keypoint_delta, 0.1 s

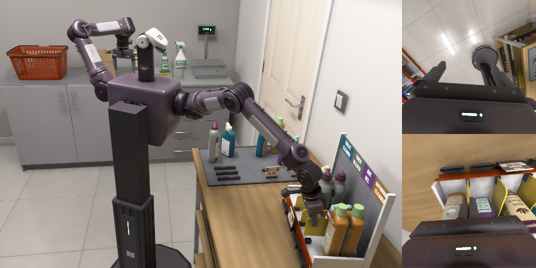R 435 805 907, 25 97 -1, 3 0 100, 3. L -425 545 1861, 0 100 0, 93 0 -37, 110. Base. Camera 959, 2 45 89, 100 -3 0

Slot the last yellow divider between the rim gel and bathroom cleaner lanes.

R503499499501500504501500495 L498501500500499501500499501 B500500500
